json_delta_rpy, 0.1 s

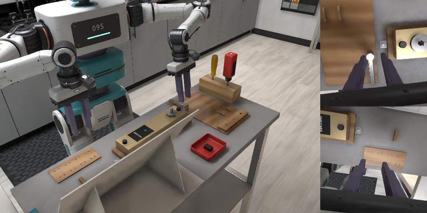R 381 -232 148, 0 0 -100, 7 -100 0, 40. L 393 233 79, 15 1 -99, 13 -99 1, 36. Base. Camera 1088 -489 696, -64 53 -55, 65 76 -2

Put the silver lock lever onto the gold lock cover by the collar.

{"left": {"position": {"x": -0.9, "y": 1.8, "z": -6.5}, "rotation": {"roll": 0.0, "pitch": -0.2, "yaw": -0.6}}}
